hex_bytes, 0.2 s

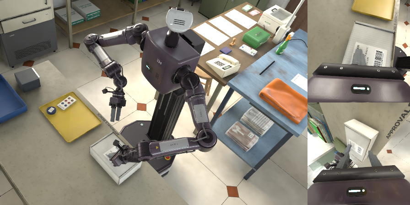R 1 1190 890, -2 70 -71, 38 66 65, 60. L 1 1272 708, -53 77 36, 57 0 82, 0. Base. Camera 1364, 14 74 65, 98 -18 0

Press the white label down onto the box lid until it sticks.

82E7FB7BD7CD7E57E87578098EC7A3800800800FF4800800800
